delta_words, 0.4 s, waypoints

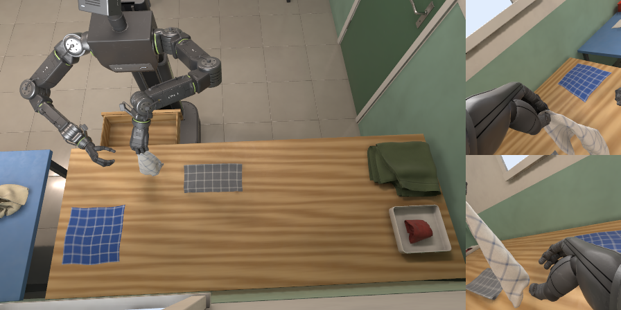R -546 1251 510, 88 47 5, 7 -3 -100, 34, tips 12 16 104, 18 63 105, 3 62 105, -11 63 102, -23 65 92. L -367 1062 473, -14 99 2, 17 0 99, 0, tips 13 -39 102, 18 -46 105, 3 -46 104, -11 -43 103, -23 -44 92. Base. Camera 2217, 0 92 38, 100 0 0

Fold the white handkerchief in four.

R right 0 open 1t500500500i500500500m500500500r500500500l500500500 L right 1 down 1 tipaway 0t501493497i499506498m500501500r500500500l500500500 B500500500
